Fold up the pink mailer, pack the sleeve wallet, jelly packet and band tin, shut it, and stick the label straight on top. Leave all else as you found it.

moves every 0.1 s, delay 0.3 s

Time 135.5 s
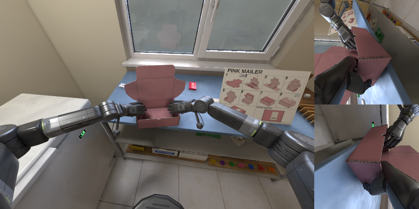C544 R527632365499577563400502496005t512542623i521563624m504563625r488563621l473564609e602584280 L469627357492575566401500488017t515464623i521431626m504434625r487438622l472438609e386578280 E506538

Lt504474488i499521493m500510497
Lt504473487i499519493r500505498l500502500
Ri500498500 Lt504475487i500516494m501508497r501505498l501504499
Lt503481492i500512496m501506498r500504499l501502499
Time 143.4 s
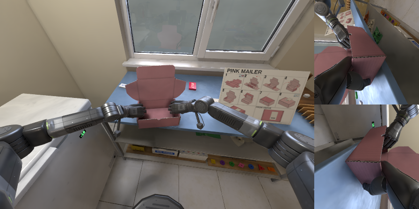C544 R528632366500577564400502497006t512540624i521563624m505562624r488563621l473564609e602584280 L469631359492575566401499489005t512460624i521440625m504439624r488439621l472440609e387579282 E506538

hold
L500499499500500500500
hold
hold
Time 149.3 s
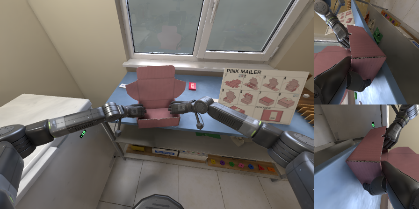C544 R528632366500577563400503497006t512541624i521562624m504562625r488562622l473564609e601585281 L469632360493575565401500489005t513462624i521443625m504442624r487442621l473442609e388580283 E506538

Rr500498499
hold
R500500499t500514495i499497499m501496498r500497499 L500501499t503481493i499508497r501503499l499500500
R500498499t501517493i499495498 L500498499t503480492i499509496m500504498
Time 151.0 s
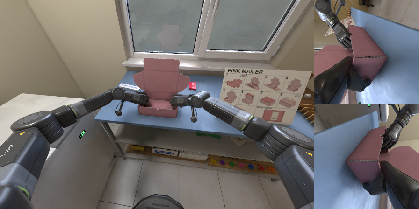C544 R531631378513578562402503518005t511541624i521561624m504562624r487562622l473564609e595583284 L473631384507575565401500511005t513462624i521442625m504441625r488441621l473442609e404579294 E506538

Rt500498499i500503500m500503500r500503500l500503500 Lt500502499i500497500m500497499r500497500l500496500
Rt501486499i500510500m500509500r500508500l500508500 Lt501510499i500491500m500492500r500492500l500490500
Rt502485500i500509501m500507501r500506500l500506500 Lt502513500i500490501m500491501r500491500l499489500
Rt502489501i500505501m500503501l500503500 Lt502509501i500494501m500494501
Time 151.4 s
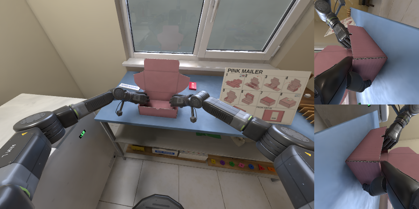C544 R531632378514578561402503518010t512538624i521563625m504564624r487564622l473566609e595583284 L473631385507575566401500511010t513465625i521440625m504439625r487439622l473440609e404579295 E506538

Rt502496501 Li500498500
Ri500497500
hold
R501497499t501494500i500504500m500505500r500505500l500506500 L500497499t500503500i500496500m500496500r500496500l500496500
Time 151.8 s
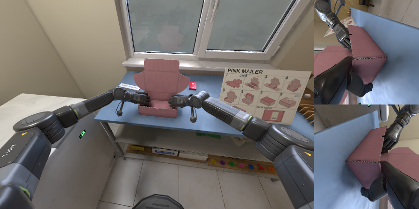C544 R531632378514578562402503518031t513526624i521572625m504571625r487570622l473573609e595583284 L473631385507575566401500511029t514475624i521431626m504431625r487431622l473429610e404579294 E506538

R501493499t500492500i500507500m500508500r500508500l500507500 L500493499t500507500i500492500m500492500r500492500l500492500
R500488498t500493500l500507500 L500488498
R500484497m500503500r500503500 L500484497
R500486498 L500486496r500499500
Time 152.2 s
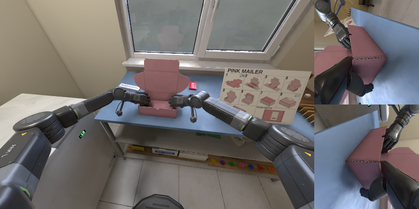C544 R531632378514578561402503518033t515523625i521571625m504571625r487572622l473574609e595583284 L473631385507575566401500511033t515477625i521430625m504429625r487428622l473427610e404579294 E506538

hold
R500498499
hold
hold
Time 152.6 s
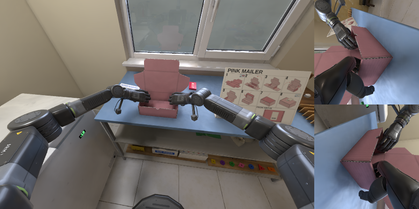C544 R531627377514577562402503518046t515516625i521577625m504578625r487578622l473580609e596581284 L473626384507575566401500511046t515483625i521423625m504422625r487422622l473420610e402576294 E506538

hold
hold
R501498498 L500498499
R501498497
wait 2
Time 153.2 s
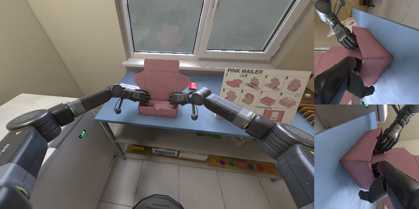C544 R531626377514578562402503518046t515516625i521577625m504578625r487578622l473580609e596581284 L473626384507575566401500511046t515484625i521423625m504422625r487422622l473420610e402576294 E506538

hold
R500482496494505503500t500495500i500505500m500505500r500505500l500505500 L500485496494496500500t500505500i500495500m500495500r500496500l500495500
R499465494488509505500t500492500i500508500m500508500r500508500l500505501e499478507 L500471493489492500500t500508500i500492500m500492500r500492500l500492500e499473506
R498453492485511506500 L500461492486489500500r500493500l500494500
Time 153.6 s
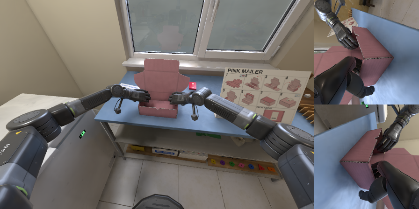C544 R531626377514578562402503518046t515516625i521577625m504578625r487578622l473580609e597581284 L473625384507575566401500511046t515484625i521423625m504422625r487422622l473420610e402576294 E506538

R500455490485511506500t500499500i500501500m500501500r500501500 L500463491485489500500
R507459486487512507500t500496500i500504500m500504500r500504500l500505499 L499463490485489500500
R515463480489513506500t500491500i500509500m500508500r500508500l500509497 L497462487486489500500t500503500i500497500m500497500r500498500l500498499
R527468472491514506500r500508500 L493461480487487498500t500508500i500492500m500492500r500492500l500493498
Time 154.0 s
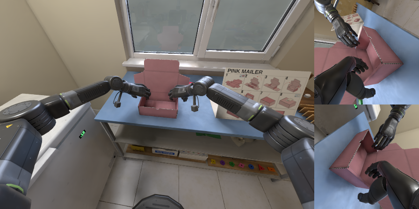C544 R531613374515587546405500530061t515509625i521585625m504585625r487586622l473586610e596574286 L472615381500584554400501499061t515491625i521415625m504415625r487414622l473412610e402568296 E506538

R536471464493515506500m500505500 L489462474489485496500e482476488
R541472461495516506500l500501500 L484462468490483495500l500496499
R542472460495516505500l500499501e538486466 L482460465490482495500
R542473460495516505500l499500500e535487464 L480460463489482495500
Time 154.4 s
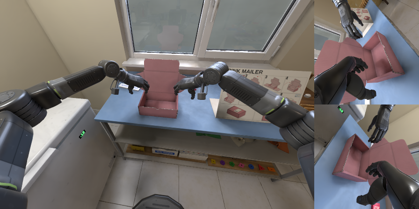C544 R539599364514594530412498547076t515501625i521593625m504592625r487593622l473594607e603567283 L470600374495593536402502482072t515496625i521409625m504409625r487409622l473408608e400558296 E506538

R541474461494516505500e531487464 L480460463489482495500
R541474461494516506500 L481460463489482495500
R542473461494516506500l500501500 L481460463489482495500
R542472460495516505500l501500500 L480460464490482495500
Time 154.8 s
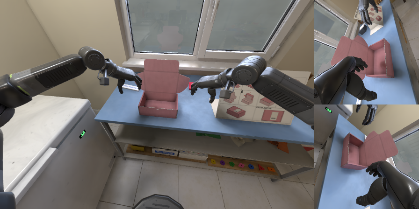C544 R554590350513597522424495564078t514500625i521593625m504593626r487593622l473594607e619562270 L463586362494597524408504460077t515499625i521407625m504407625r487406622l473406607e390549288 E506538

R543472460495516505500 L481462466490483495500
R542473461494516506500 L488476477493490497500e493489487
R542473461494516506500l499500500 L496490491e498493495
R542473461494516505500 L500498499e500497499
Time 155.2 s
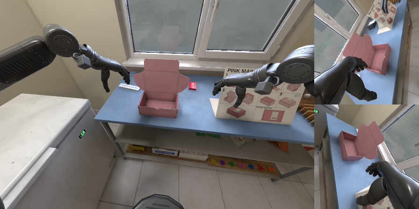C544 R573577332508599512443495582078t514500625i521593625m504593626r487593622l473595607e630557253 L454568344498600507424503435077t515499625i521407625m504407625r487406622l473406608e381543278 E506538

R540475463495515505500 L500499501500500500500e500502501
R525483476497509503500 Le500500500
R510492490
R501499499499500500500
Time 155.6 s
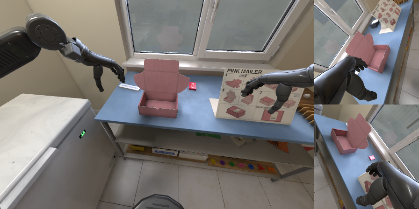C544 R590567316501600503464498593078t514500625i521593625m504593626r487593622l472595607e636554236 L453564340500600502428501430077t515499625i521407625m504407625r487406622l473406608e379540274 E506538

L500500500
hold
L500499499
hold
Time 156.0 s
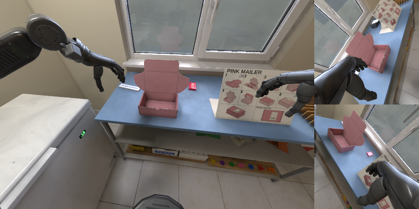C544 R595564312499600501469499595078t514500625i521593625m504593626r487593622l472595607e637553230 L453564341500600502428502430077t515499625i521407625m504407625r487406622l473406608e379541275 E506538

hold
L499499500
hold
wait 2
B502502500
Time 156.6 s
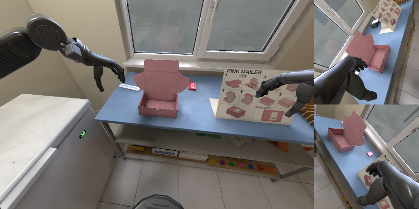C544 R595564312499600501469499595078t514500625i521593625m504593626r487593622l472595607e637553230 L453564341500600502428502430077t515499625i521407625m504407625r487406622l473406608e379541275 E506538

B509509499
B519518498
B529527497
B537534497
L497502504 B543539497
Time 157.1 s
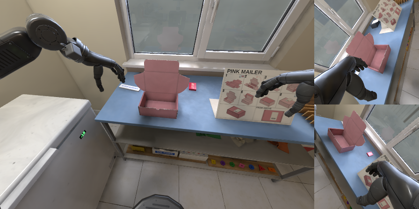C544 R594564312499600501469499595078t514500625i521593625m504593626r487593622l472595607e636553231 L452564341499600503428502430077t515499625i521407625m504407625r487406622l473406608e378541276 E506538

B545541496
B545542495
R501499498 B542540496
B538535497
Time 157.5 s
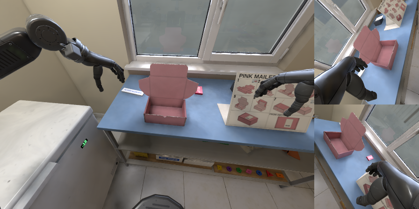C544 R594564312499600501469499595078t514500625i521593625m504593626r487593622l472595607e637553231 L452565341500600502429502430077t515499625i521407625m504407625r487406622l473406608e379541275 E506538

B531528497
B522520498
L502498497500500500500 B511511499
hold
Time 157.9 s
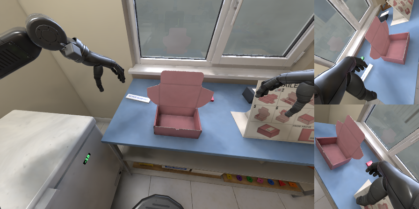C544 R595564312500600500469500595078t514500625i521593625m504593626r487593622l472595607e638553229 L453565341500600502428502430077t515499625i521407625m504407625r487406622l473406608e380541274 E506538

hold
hold
hold
hold
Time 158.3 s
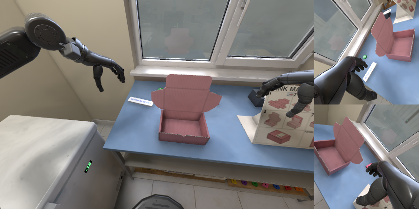C544 R595564311500600500469499595078t514500625i521593625m504593626r487593622l472595607e638553228 L453565340500600502428502430077t515499625i521407625m504407625r487406622l473406608e380541273 E506538

L499500501
hold
hold
L500499499
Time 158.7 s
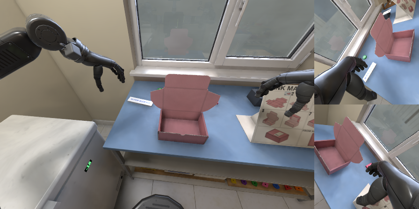C544 R594564312499600501469499595078t514500625i521593625m504593626r487593622l472595607e637553230 L452564341500600502428502430077t515499625i521407625m504407625r487406622l473406608e379541275 E506538

R500503500e500506502 L500504500e500510504
R499510501e500515505 L499511500e501523508
R499518501499500500500e501524507 L499518500499500500500e502535510
R500522501e501530508 L499522501e501540512
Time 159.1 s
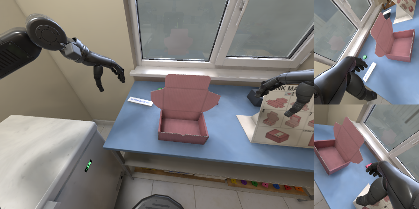C544 R595564312499600501469499595078t514500625i521593625m504593626r487593622l472595607e637553230 L453565341500600502428502430077t515499625i521407625m504407625r487406622l473406608e379541275 E506538

R500527501e501534507 L500528501499500500500e501543512
R500532500e502533503 L500532501e500544511
R500529500e502530503 L500529500e500540510
R500524499e502529505 L500525499e500537510
